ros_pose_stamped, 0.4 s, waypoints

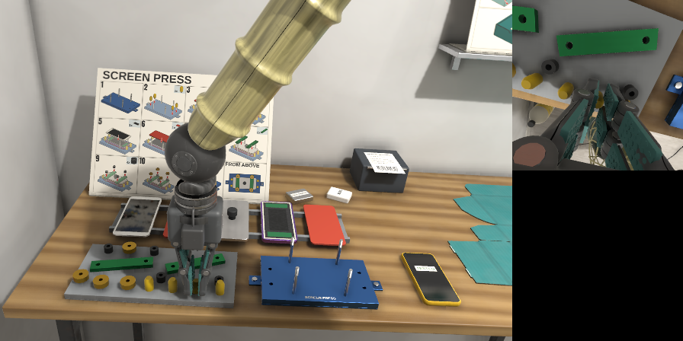R 687 33 42, -1 0 -100, -49 -87 1, 10. Base. Camera 172 249 533, 76 -47 -46, -49 -87 7
pose: {position: {x: 0.6869, y: 0.0331, z: 0.0418}, orientation: {x: 0.968, y: -0.251, z: -0.004, w: 0.003}}
gripper: {position: 0.0099}
base: {forward: 0.0000, left: 0.0000, turn_left: 0.000}

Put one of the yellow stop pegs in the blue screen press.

pose: {position: {x: 0.6828, y: 0.0195, z: 0.0942}, orientation: {x: 0.968, y: -0.250, z: -0.003, w: 0.003}}
gripper: {position: 0.0065}
